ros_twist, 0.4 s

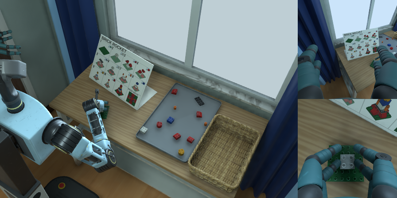R 489 -29 52, 58 27 -77, 43 -90 0, 22, tips 19 -19 131, 19 19 131, -19 21 131, -19 -21 131. L 347 341 461, 87 -40 -27, -43 -90 -6, 112, tips 19 66 131, 19 -66 131, -19 -66 131, -19 66 131. Base. Camera -340 -867 1467, 55 34 -76, 52 -85 0

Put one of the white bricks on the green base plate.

right_twist: {linear: {x: -0.005, y: 0.008, z: -0.004}, angular: {x: 0.00, y: 0.00, z: -0.02}}
right_gripper: {position: 0.022}
right_thumb: {thumb_x: 0.000, thumb_y: 0.000, thumb_z: 0.000}
right_index: {index_x: 0.000, index_y: 0.000, index_z: 0.000}
right_middle: {middle_x: 0.000, middle_y: -0.004, middle_z: 0.000}
right_ring: {ring_x: 0.000, ring_y: 0.005, ring_z: -0.002}
left_twist: {linear: {x: 0.000, y: 0.000, z: 0.000}, angular: {x: 0.00, y: 0.00, z: 0.00}}
left_gripper: {position: 0.112}
left_thumb: {thumb_x: 0.000, thumb_y: 0.000, thumb_z: 0.000}
left_index: {index_x: 0.000, index_y: 0.000, index_z: 0.000}
left_middle: {middle_x: 0.000, middle_y: 0.000, middle_z: 0.000}
left_ring: {ring_x: 0.000, ring_y: 0.000, ring_z: 0.000}
cmd_vel: {linear: {x: 0.000, y: 0.000}, angular: {z: 0.000}}
